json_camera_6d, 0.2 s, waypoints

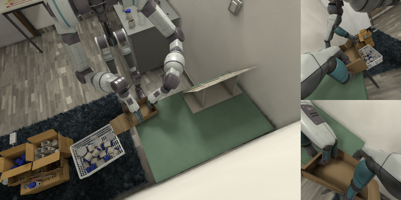R -100 82 1091, 9 45 89, 47 77 -44, 119, tips 20 -18 148, 30 138 148, 7 138 150. L 21 32 1138, -2 51 86, 85 -45 29, 3, tips 22 -49 151, 30 -71 153, 6 -73 153. Base. Camera 1820, -9 -45 -89
{"right": {"position": [-0.100, 0.082, 1.091], "rotation": [0.879, -0.455, 0.142, 0.468, 0.766, -0.441], "gripper": 0.119, "thumb": [0.020, -0.018, 0.148], "index": [0.030, 0.138, 0.148], "middle": [0.007, 0.138, 0.150]}, "left": {"position": [0.021, 0.032, 1.138], "rotation": [-0.532, -0.731, 0.427, 0.846, -0.448, 0.288], "gripper": 0.003, "thumb": [0.022, -0.049, 0.151], "index": [0.030, -0.071, 0.153], "middle": [0.006, -0.073, 0.153]}, "base": [0.000, 0.000, 0.000]}

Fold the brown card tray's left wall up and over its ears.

{"right": {"position": [-0.107, 0.067, 1.053], "rotation": [0.852, -0.498, 0.159, 0.513, 0.736, -0.442], "gripper": 0.088, "thumb": [0.021, 0.017, 0.154], "index": [0.030, 0.116, 0.154], "middle": [0.006, 0.125, 0.152]}, "left": {"position": [0.022, 0.035, 1.144], "rotation": [-0.534, -0.732, 0.424, 0.845, -0.453, 0.283], "gripper": 0.000, "thumb": [0.025, -0.076, 0.139], "index": [0.029, -0.052, 0.145], "middle": [0.006, -0.065, 0.149]}, "base": [0.000, 0.000, 0.000]}
